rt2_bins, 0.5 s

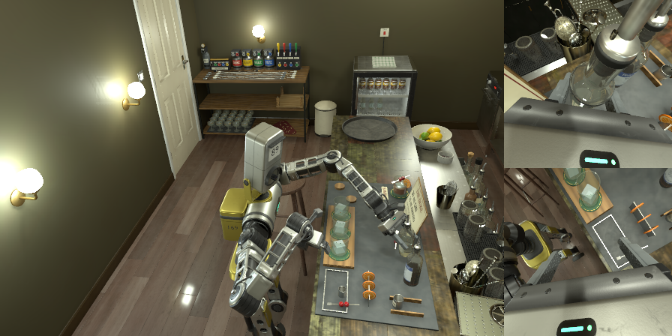R 276 -232 222, 18 46 -87, 93 -36 0, 110. L 640 -60 123, 68 -38 -62, -61 -77 -19, 55. Base. Camera 361 -1300 1249, -22 82 -54, 98 20 -8

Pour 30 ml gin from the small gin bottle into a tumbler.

0 128 128 128 128 128 128 0 106 142 126 183 108 84 151 128 128 128
